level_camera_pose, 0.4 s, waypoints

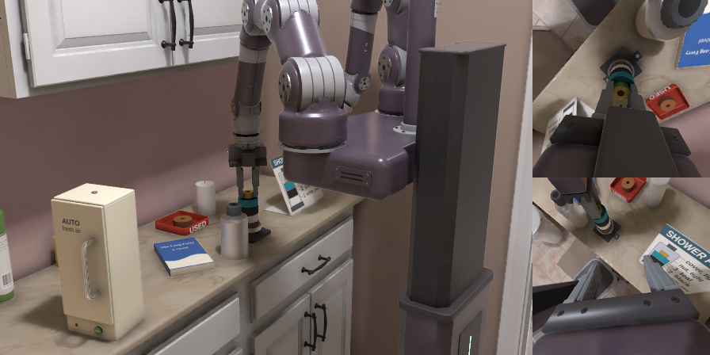R 116 406 1618, -55 82 -15, -26 0 97, 75. L -52 491 1515, 0 100 -1, -99 0 -11, 28. Base. Camera 614, 0 29 96, 100 1 0
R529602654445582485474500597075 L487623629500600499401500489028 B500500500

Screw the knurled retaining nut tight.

R529602654445582485474500596075 L487623629501600499404501529020
